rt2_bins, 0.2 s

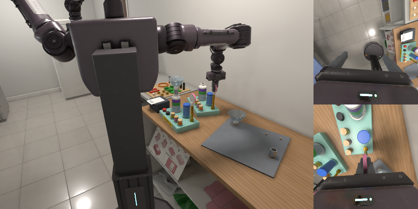R 371 -551 184, 0 0 -100, -1 -100 0, 7. L 480 257 506, 0 0 -100, 0 -100 0, 110. Base. Camera -729 -56 662, 89 -9 -44, -12 -99 -5

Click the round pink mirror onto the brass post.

0 130 125 135 128 128 128 255 130 126 127 128 128 128 0 128 128 128
